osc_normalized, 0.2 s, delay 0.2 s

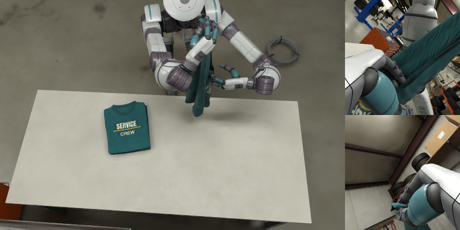R 678 6 1698, -94 33 11, 32 68 66, 0, tips 20 46 153, 30 64 155, 5 61 155. L 666 90 1311, -85 -50 -16, -50 86 0, 51, tips 22 -22 153, 30 -94 155, 6 -93 155. Base. Camera 1487 -218 2638, -42 3 -91, 15 99 -3

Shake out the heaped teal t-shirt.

[0.000, 0.000, 0.000, 0.000, 0.000, 0.000, 1.00, 0.000, 0.000, 0.000, 0.000, 0.000, 0.000, 0.000, 0.000, 0.000, -0.027, 0.000, 0.000, 0.000, 0.000, 0.000, 0.39, 0.001, -0.017, 0.000, 0.000, 0.027, 0.000, 0.000, 0.023, 0.000, 0.000, 0.000, 0.000]
